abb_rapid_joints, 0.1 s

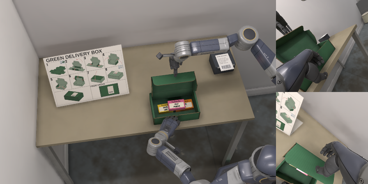R joints 14 106 -96 53 84 -95 91, 628 -130 1068, -14 22 -97, 58 -77 -26, 45, tips 15 17 124, 21 77 125, 4 77 125, -13 78 121, -27 80 109. L joints 32 53 -72 53 117 -71 -93, 528 46 833, -1 -47 -88, 4 88 -47, 31, tips 15 -24 124, 21 -70 125, 4 -70 125, -12 -71 122, -28 -73 109. Torso joints 571. Base. Camera 224 853 2539, 29 -45 -84, -88 -48 -5
T_ROB_R: MoveAbsJ [14.3,106.3,-95.6,53.3,84.2,-94.5,90.8], vmax, fine, tool0;
T_ROB_R: g_MoveTo 45.2;
T_ROB_R: Set_thumb [15.3,17.0,124.0];
T_ROB_R: Set_index [20.6,77.0,125.1];
T_ROB_R: Set_middle [3.8,77.4,125.2];
T_ROB_R: Set_ring [-12.8,78.2,121.4];
T_ROB_R: Set_little [-27.2,80.5,109.2];
T_ROB_L: MoveAbsJ [31.8,52.8,-72.3,52.6,117.0,-71.0,-93.0], vmax, fine, tool0;
T_ROB_L: g_MoveTo 31.3;
T_ROB_L: Set_thumb [14.6,-23.6,124.3];
T_ROB_L: Set_index [21.0,-69.9,125.1];
T_ROB_L: Set_middle [3.7,-69.9,125.2];
T_ROB_L: Set_ring [-12.3,-70.7,122.0];
T_ROB_L: Set_little [-27.5,-72.5,109.2];
Set_torso [570.9];
Set_base [0.0,0.0,0.0];

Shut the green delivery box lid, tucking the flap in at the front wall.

T_ROB_R: MoveAbsJ [14.1,105.4,-96.5,55.3,82.7,-93.8,93.2], vmax, fine, tool0;
T_ROB_R: Set_thumb [15.5,16.8,124.0];
T_ROB_R: Set_middle [3.8,76.9,125.3];
T_ROB_R: Set_ring [-12.8,78.1,121.4];
T_ROB_R: Set_little [-27.2,80.3,109.3];
T_ROB_L: MoveAbsJ [31.8,52.8,-72.3,52.4,117.1,-71.1,-93.1], vmax, fine, tool0;
T_ROB_L: g_MoveTo 31.4;
T_ROB_L: Set_thumb [14.8,-23.4,124.3];
T_ROB_L: Set_index [20.9,-70.1,125.1];
T_ROB_L: Set_middle [3.7,-70.1,125.2];
T_ROB_L: Set_ring [-12.4,-70.6,122.0];
T_ROB_L: Set_little [-27.2,-72.5,109.3];
Set_base [0.1,0.0,0.0];
